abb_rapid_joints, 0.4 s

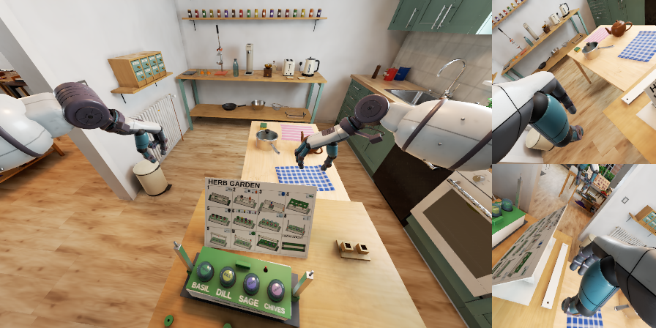R joints 99 56 -85 99 111 -62 -44, 675 -191 294, 0 0 -100, 15 99 0, 62, tips 21 17 154, 34 99 155, 9 99 155. L joints 95 83 -76 121 73 -61 30, 604 397 344, 0 0 -100, -98 20 0, 15, tips 22 -34 153, 23 -83 155, 8 -55 93. Torso joints 530. Base. Camera 161 10 715, 75 9 -65, 12 -99 0
T_ROB_R: MoveAbsJ [99.2,55.6,-84.7,99.3,111.2,-62.3,-44.0], vmax, fine, tool0;
T_ROB_R: g_MoveTo 62.2;
T_ROB_R: Set_thumb [20.9,16.6,153.5];
T_ROB_R: Set_index [33.9,99.0,154.8];
T_ROB_R: Set_middle [9.0,99.3,154.5];
T_ROB_L: MoveAbsJ [94.9,83.3,-75.5,121.4,73.3,-61.4,30.2], vmax, fine, tool0;
T_ROB_L: g_MoveTo 15.0;
T_ROB_L: Set_thumb [21.6,-33.6,152.8];
T_ROB_L: Set_index [23.0,-83.5,155.1];
T_ROB_L: Set_middle [8.1,-54.6,93.3];
Set_torso [529.7];
Set_base [0.0,0.0,0.0];

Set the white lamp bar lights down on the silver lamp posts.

T_ROB_R: MoveAbsJ [97.7,47.2,-84.5,92.0,116.3,-69.6,-60.6], vmax, fine, tool0;
T_ROB_R: Set_thumb [21.0,16.3,153.5];
T_ROB_R: Set_index [33.8,99.2,154.8];
T_ROB_L: MoveAbsJ [95.0,83.4,-75.5,121.4,73.4,-61.4,30.1], vmax, fine, tool0;
T_ROB_L: Set_thumb [21.8,-33.9,152.8];
T_ROB_L: Set_index [23.7,-83.8,154.9];
T_ROB_L: Set_middle [8.1,-54.5,93.8];
Set_base [-0.1,-0.2,0.0];
